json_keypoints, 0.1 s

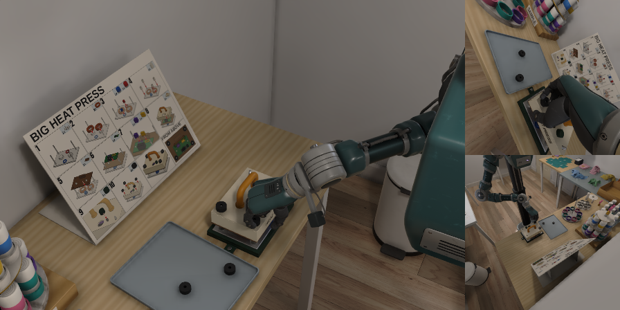R 401 -118 97, 11 -18 -98, 88 47 1, 17, tips 17 25 124, 16 70 125, 6 43 74, -10 40 66, -21 39 60. Base. Camera 73 631 1024, 35 -66 -66, -88 -47 -1
{"arm": {"points": [387.5, -96.6, 214.4, 384.9, -126.7, 96.8, 417.2, -109.3, 97.4], "thumb": [17.3, 24.8, 124.1], "index": [15.9, 70.0, 125.2], "middle": [6.3, 43.1, 74.4], "ring": [-9.7, 40.4, 66.1], "little": [-21.1, 39.3, 59.8]}, "base": [0.0, 0.0, 0.000]}

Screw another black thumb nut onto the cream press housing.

{"arm": {"points": [401.0, -118.7, 214.7, 397.9, -149.7, 97.4, 430.8, -132.1, 97.8], "thumb": [15.2, 23.8, 124.1], "index": [14.9, 69.3, 125.1], "middle": [6.2, 43.1, 74.1], "little": [-21.7, 39.0, 59.1]}, "base": [-0.2, 0.2, 0.002]}
